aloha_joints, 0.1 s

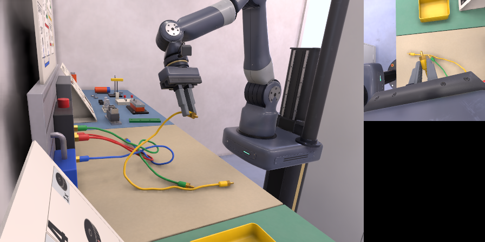R joints -6 27 88 32 72 -108, 466 155 1063, -11 49 -87, 98 21 0, 14. Torso joints 532. Base. Camera 755 705 1209, -42 -86 -27, -90 42 7
[-0.105, 0.472, 1.534, 0.553, 1.248, -1.892, 0.13, 0.532, 0.000, 0.000, 0.000]

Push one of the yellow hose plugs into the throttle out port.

[0.011, 0.446, 1.508, 0.556, 1.252, -1.792, 0.01, 0.532, 0.000, 0.000, 0.000]
